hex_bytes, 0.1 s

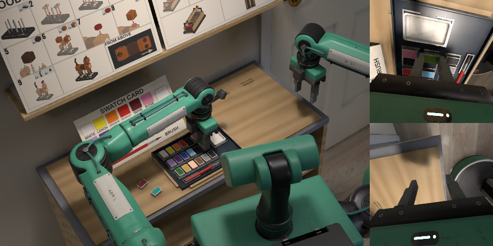R 280 1211 1350, 0 100 -1, 55 -1 -84, 60. L -48 1293 1240, 0 100 0, 55 0 -84, 29. Base. Camera 1331, -6 70 72, 100 8 0

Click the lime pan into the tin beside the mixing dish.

8008008008008008007498067FF80D800800800D65800800800
